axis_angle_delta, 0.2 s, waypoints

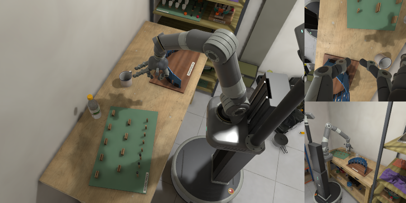R 482 -209 229, 10 -1 -100, 100 1 10, 24, tips 0 -25 175, 30 125 157, 0 23 178, -30 124 157. Base. Camera 361 697 1338, 9 -55 -83, -99 -15 0

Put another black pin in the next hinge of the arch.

position: 0.3 5.3 -1.1; rotation: 0.88 0.34 0.34 0.3; gripper: 2.5; thumb: 0.0 -0.1 0.0; index: 0.0 0.0 0.0; middle: 0.0 0.1 0.0; ring: 0.0 0.0 0.0
base: 0.0 0.0 0.0
